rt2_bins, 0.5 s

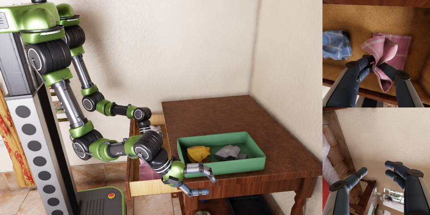R 580 -611 964, 90 -28 -32, 34 2 94, 40, tips 0 -29 146, 12 28 146, -12 28 147. L 438 -83 733, 12 17 -98, -6 -98 -18, 0, tips 0 5 145, 12 -4 147, -12 -3 147. Base. Camera 363 -1187 1542, 12 89 -43, 99 -16 -5

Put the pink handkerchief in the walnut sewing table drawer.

0 128 128 128 128 128 128 175 128 128 128 128 128 128 128 128 128 127 113 116 154 126 131 255 128 128 128 128 128 128 128 128 128 128 128 128
